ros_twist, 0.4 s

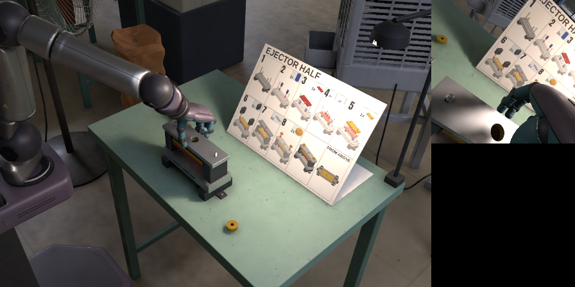R 425 -304 137, 1 -1 -100, 100 -1 1, 56, tips 15 9 125, 24 80 126, 6 80 126, -10 42 56, -22 42 51. Base. Camera -164 -1069 918, 50 58 -64, 76 -65 0

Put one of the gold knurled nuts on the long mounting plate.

twist: {linear: {x: -0.003, y: -0.001, z: 0.032}, angular: {x: 0.00, y: 0.00, z: 0.00}}
gripper: {position: 0.083}
thumb: {thumb_x: 0.000, thumb_y: -0.030, thumb_z: 0.000}
index: {index_x: 0.000, index_y: 0.035, index_z: 0.000}
middle: {middle_x: 0.000, middle_y: 0.035, middle_z: 0.000}
ring: {ring_x: 0.001, ring_y: -0.003, ring_z: 0.011}
little: {little_x: -0.001, little_y: -0.005, little_z: 0.010}
cmd_vel: {linear: {x: 0.000, y: 0.000}, angular: {z: 0.000}}
